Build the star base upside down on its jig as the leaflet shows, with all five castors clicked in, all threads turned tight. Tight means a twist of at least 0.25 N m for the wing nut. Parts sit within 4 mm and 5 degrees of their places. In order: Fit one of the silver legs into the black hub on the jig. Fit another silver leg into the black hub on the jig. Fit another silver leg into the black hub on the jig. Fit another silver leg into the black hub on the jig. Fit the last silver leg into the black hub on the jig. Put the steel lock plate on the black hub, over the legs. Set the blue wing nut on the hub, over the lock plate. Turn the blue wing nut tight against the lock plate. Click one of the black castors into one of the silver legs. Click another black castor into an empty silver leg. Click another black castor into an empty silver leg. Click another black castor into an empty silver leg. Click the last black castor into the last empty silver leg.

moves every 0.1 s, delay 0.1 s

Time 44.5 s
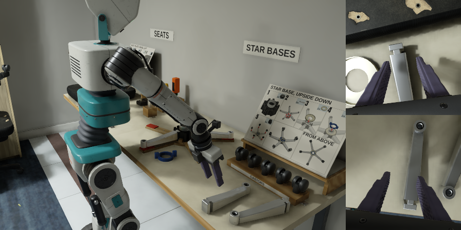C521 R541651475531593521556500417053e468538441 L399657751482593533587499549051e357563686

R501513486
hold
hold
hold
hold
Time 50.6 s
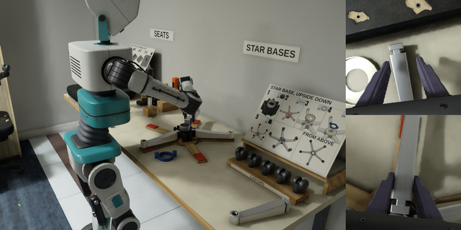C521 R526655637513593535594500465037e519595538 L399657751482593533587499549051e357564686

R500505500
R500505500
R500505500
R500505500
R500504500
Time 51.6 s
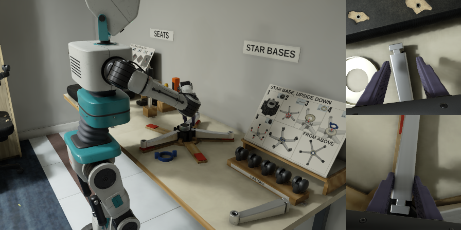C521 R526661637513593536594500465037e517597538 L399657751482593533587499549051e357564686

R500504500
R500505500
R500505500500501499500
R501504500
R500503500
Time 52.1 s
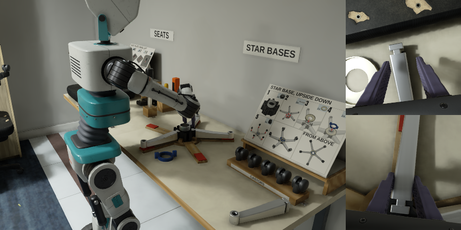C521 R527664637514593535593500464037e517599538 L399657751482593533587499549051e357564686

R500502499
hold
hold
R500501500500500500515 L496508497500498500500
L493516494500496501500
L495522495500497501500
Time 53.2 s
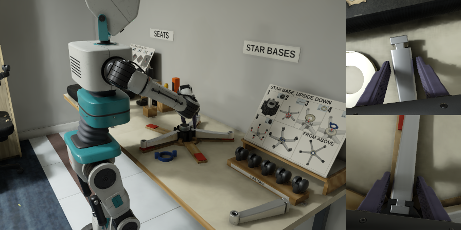C521 R527665637514593535593500464052e516599538 L397670749480593532585500553051e359570687

L500500500500500500460
L500500500500500500490
L500500500500500500490
R500497500 L500497500500500500490
R500484500 L500483500
R501470498 L500467500
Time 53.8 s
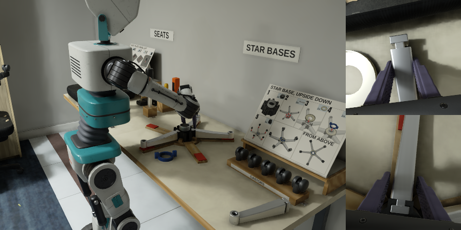C521 R527665637514593535593500464052e516599538 L397670749480593532585500553036e359570687

R505467487 L498458498
R509471473500501501500 L495456496500499499500
R514480458499503501500 L487455489500496500500
R517489447499505501500 L478454482499492500500
R519496443499507501500 L469455476499486500500
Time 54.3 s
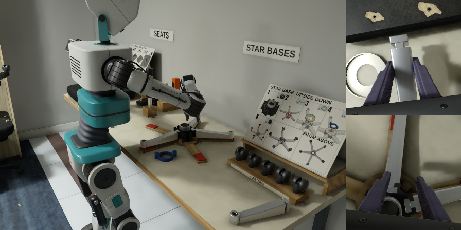C521 R531650626515593535592500461052e523593527 L394649746479592532584500555036e352556684

R519499442499508501500 L463458471500481500500
R519500442499509501500 L459462468499475500500
R520500442499510501500 L458464467499470500500e482471475
R520501442498510501500 L458466465499468500500
R519501442498509500500 L461467461499467500500
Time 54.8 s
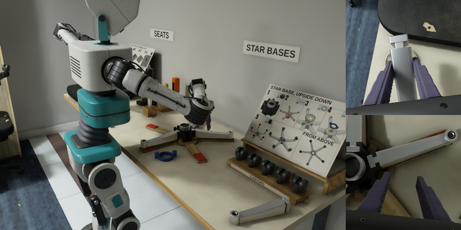C521 R543648594519593531585501447052e523591498 L374626730469593522556499583036e342534671

R519501443499509500500 L471468454499467500500
R520501443499509501500 L484472448499467500500
R520500442500509501500 L504481445499467500500
R520500442500510500500 L523491445499467500500
R519501443499510500500 L536499449499467501500
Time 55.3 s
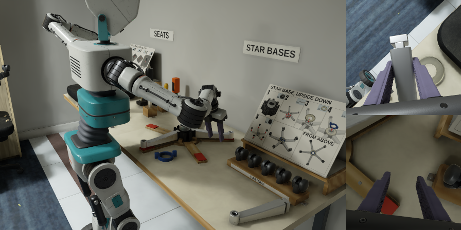C521 R555649562523594526574501433052e516583473 L364611703463593500497499600036e337522657

R520501443499509500500 L545505453499467500500
R520500442500509500500 L550510458499468499500
R519500442500510499500 L552512461499468499500
R519500442499510499500 L554514464499467499500
R520500442500509500500 L556515466500467499500
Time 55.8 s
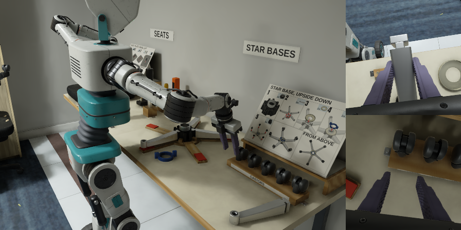C521 R568649530528594521560500420052e505571456 L389614679469592478439499580036e344526668

R520500442500509500500 L557516468500467498500
R519500443500510499500 L556516470500468498500
R517500450500508499500 L551514474499471498500
R515500456500507499500 L545512477499474499500
R515501457500507499500 L545512478500474499500e517577514
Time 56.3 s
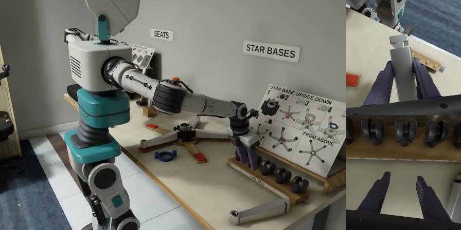C521 R579649499532593516546500411052e498562450 L419622663487593465405499532036e353546683

R516502450500508499500 L550515476500472499500
R518504445500507499500 L556515473500469499500
R518509447500505499500 L557516472500468500500
R516513455500504499500 L557515473501468499500
R511517467 L557515474501467499500
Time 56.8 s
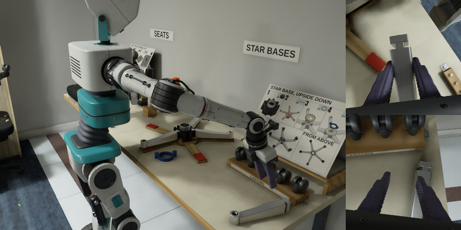C521 R590651472535593513534501406052e497562450 L447630651508593463403499477036e370585687

R506518481 L556516474500468499500
R502511492 L555517474500471499500e546538480
L553517475500476499500e547535475
L549518476500482500500
L545519478500488500500
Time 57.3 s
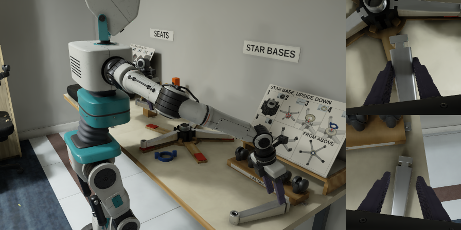C521 R594657462536593512532500405052e500566452 L479639637526593474430500429036e396606680

R501500500 L537520482500493500500
L529520486
L520522491500499499500
L512521495
L504512498
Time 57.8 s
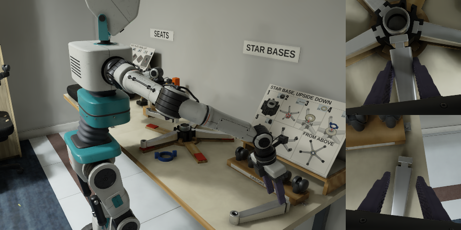C521 R594657462536593512532500405052e500566452 L499650628530593477439500421036e413613670

L500503500
hold
L499500501501500501500
hold
hold
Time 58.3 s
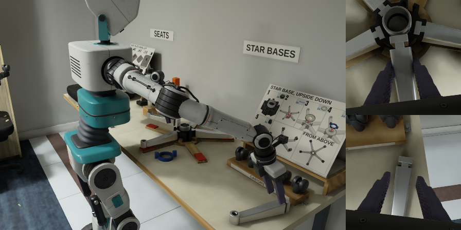C521 R594657462536593512532500405052e500566452 L500653628530593477439500421036e413614668

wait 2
L501500500500501500500
L502500501500502500500
L502502501
L501504500
L500505500
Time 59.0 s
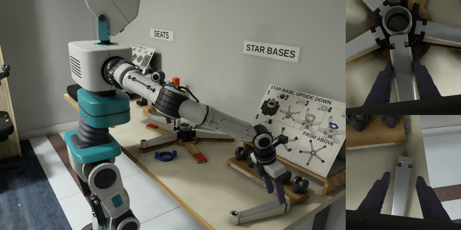C521 R594657462536593512532500405052e500566452 L501654628529593477437500422036e413614668

L499505500
L499505500
L500505500
L500504500
L500504500
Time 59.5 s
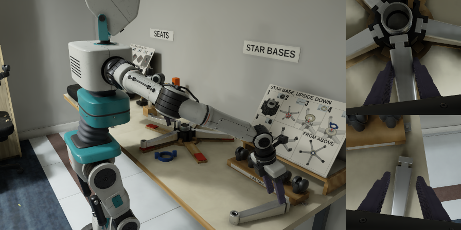C521 R594657462536593512532500405052e500566452 L501657628529593477438500422036e412615668

L500505500500501500500
L500505500
L500505501
L500505501
L499505500
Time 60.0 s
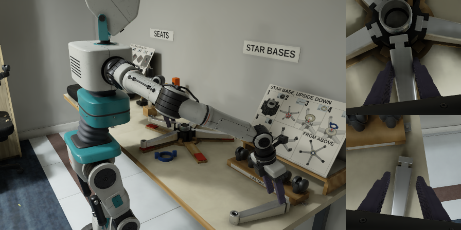C521 R594657462536593512532500405052e500566452 L501660628529593476437500422036e412616667

L500504500
L500504500
L500505500
L500505500
L500504500
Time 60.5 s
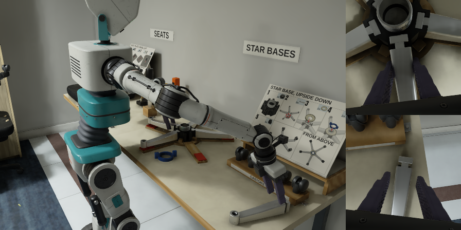C521 R594657462536593512532500405052e500566452 L501663628529593476437500422036e411617667

L500505500
L500505500
hold
hold
hold
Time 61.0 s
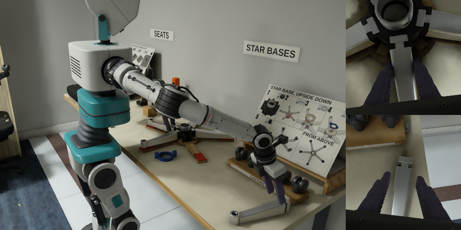C521 R594657462536593512532500405052e500566452 L501666628530593476437500422036e410617666

hold
L500500500
L500501500
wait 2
R500509500500501500500 L500502500500501500516
R500518500
R500522500
R500523499
R500520499
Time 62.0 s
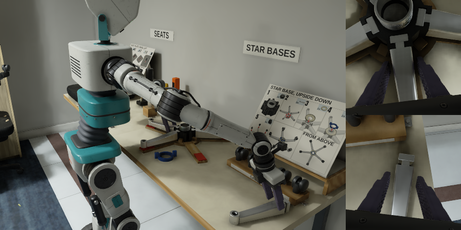C521 R594665462536593512531500405052e501570453 L501666628529593476436500423052e410617666

R500516500500500500460
R500508500500500500460
R499502500500500500460
hold
R500500500500500500463
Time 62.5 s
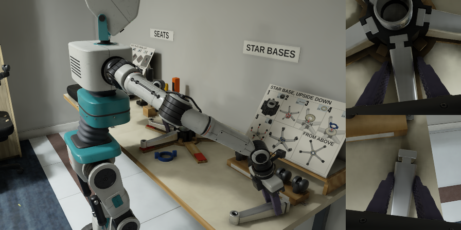C521 R594670462536593512531500405037e503573455 L501666628529593476436500423052e410617666

hold
R501497500 L500497500
R501484500 L500483500e504494505
R500469500 L499469502e507489509
R498459503 L493460506501502500500
R496458508500499501500 L486459512503507499500
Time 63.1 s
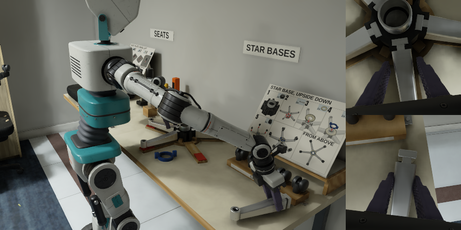C521 R594664462536592512531500405037e501569453 L501659628529593476436500423052e412615668

R490464522500496501500 L474467523507516498500
R483472538500493500500 L463477532511524497500
R478481549500487500500 L461487533513529496500
R475488554500482500500 L464494532514531497500
R474495557501479501500 L466498530513532498500
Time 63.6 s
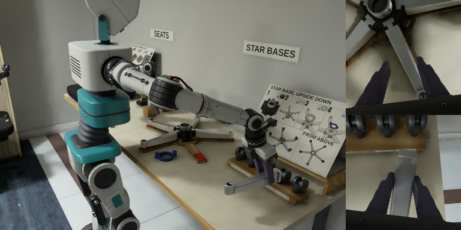C521 R586646477535593515542499409037e495558448 L485643641527595482414515450052e401605680

R474498557501478501500 L466500530513533498500
R473499557500478501500 L465501530513533499500
R473499557500478500500 L465500530513533500540
R474500557500478500500 L466500530512533500540
R474500556501478501500 L466501530512533501540
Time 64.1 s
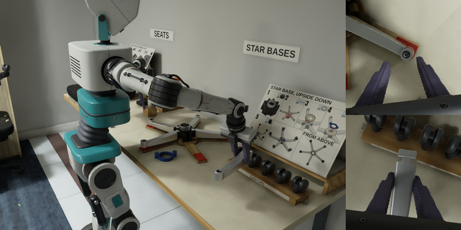C521 R570645508525593528575499434037e495558448 L465643657521597492404522515052e381591688

R473499556501478501500 L466501530512533502540
R473499555500478500500e517519512 L466500530511533502540
R473499555500479500500e520520517 L466500530511533503536
R473499556500479501500e523521521 L465500530511533504500
R472500555500478501500e524525526 L465501530510534505500
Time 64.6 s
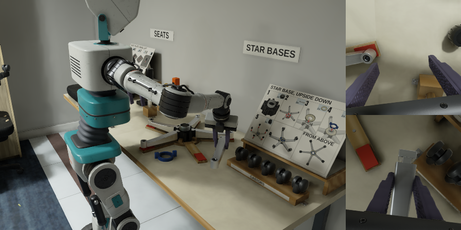C521 R554645539512593536596499471037e503568455 L445643673515599502432509573109e362570688

R473499555500478500500e524524529 L466500530510534505500
R472500554500479500500 L466500531510533506500
R474500554500479500500 L465500530509533507500
R474502552500482500500 L465500530509534508500
R476503549500486500500 L466500530509534508500e489469485
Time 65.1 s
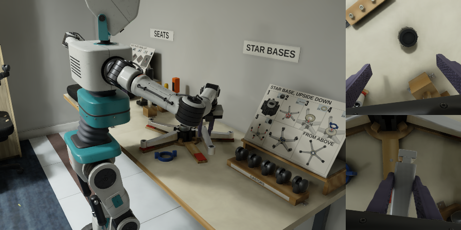C521 R537645569495593537599500513037e516581473 L425643689509599513491488599128e350546681

R479506543501492500500 L466500530508533508500
R484509536501496500500 L465499531508533509500
R488514526 L465499530508533511500
R492516517 L466500530507533511500
R496510508 L466501530507532512500
